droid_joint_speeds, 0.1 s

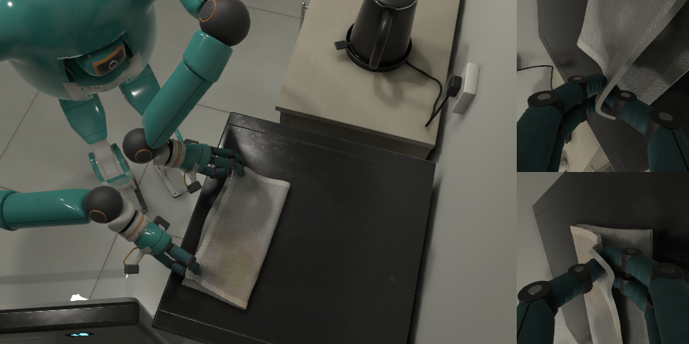R joints 81 41 -45 94 -137 58 29, 683 -18 894, 66 43 -61, -50 -36 -79, 0, tips 0 -6 142, 12 6 145, -12 4 144. L joints 136 33 -117 101 -95 99 -24, 522 166 902, 33 73 -59, -23 -55 -80, 0, tips 0 7 146, 12 -5 147, -12 -5 147. Torso joints 399. Camera 1015 -43 1984, -39 21 -90, 48 88 0

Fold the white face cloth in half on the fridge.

[0.00, 0.00, 0.00, 0.00, 0.00, 0.00, 0.00, 1.00, 0.000, -0.160, 0.080, 0.000, 0.150, 0.060, 0.000, 0.150, 0.060, 0.00, 0.00, 0.00, 0.00, 0.00, 0.00, 0.00, 1.00, 0.000, 0.200, 0.100, 0.000, -0.180, 0.070, 0.000, -0.170, 0.070, 0.000]
